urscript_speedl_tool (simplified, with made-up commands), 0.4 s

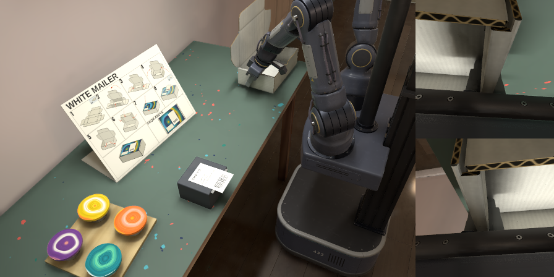R 230 836 1419, -40 88 25, -53 0 -85, 9. L 101 839 1217, -37 90 23, -53 0 -85, 9. Base. Camera 872, -6 68 73, 100 9 0

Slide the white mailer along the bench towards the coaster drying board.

right: speedl(in_tool([0.000, -0.001, 0.000, 0.00, 0.00, 0.00]), a=5)
right: rq_move(239)
left: speedl(in_tool([0.000, -0.001, 0.000, 0.00, 0.00, 0.00]), a=5)
left: rq_move(240)
set_base([0.000, 0.118, -0.001])
